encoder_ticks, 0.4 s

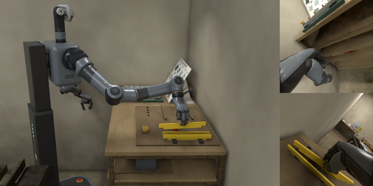R joints 21 50 -1 69 9 -103 98, 489 -666 980, 0 -3 -100, -39 -92 3, 0, tips 16 40 123, 24 56 124, 6 56 124, -13 42 57. L joints 20 85 -100 125 -37 -50 124, 289 261 788, 1 0 -100, -100 0 -1, 30, tips 17 -24 124, 26 -70 125, 6 -70 125, -13 -41 66. Torso joints 735. Base. Camera -429 -1719 1597, 49 81 -31, 86 -52 1
2290,2614,2037,2833,2151,878,3158,0,16,40,123,24,56,124,6,56,124,-13,42,57,2279,3015,910,3466,1623,1483,3459,30,17,-24,124,26,-70,125,6,-70,125,-13,-41,66,735,0,0,2048

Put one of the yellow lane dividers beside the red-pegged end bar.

2229,2547,1998,3080,2113,769,3161,0,21,66,110,23,41,118,6,44,117,-13,42,57,2279,3015,911,3466,1621,1483,3460,30,17,-24,124,26,-70,125,6,-70,124,-13,-41,66,736,0,0,2048
